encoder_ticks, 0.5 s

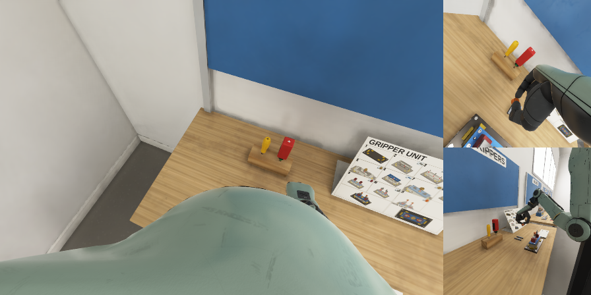R joints 46 -18 140 20 -94 -40, 343 -158 207, -6 -9 -99, 100 0 -6, 3, tips 22 38 129, 25 67 131, 8 53 77, -14 51 68. Torso joints 828. Base. Camera 95 16 942, 49 12 -86, 24 -97 0
2566,1845,3645,2280,974,1588,3,22,38,129,25,67,131,8,53,77,-14,51,68,828,0,0,2048

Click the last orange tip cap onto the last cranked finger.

2828,1859,3605,2364,916,1401,0,23,47,126,26,59,127,8,53,76,-13,51,68,828,0,0,2048
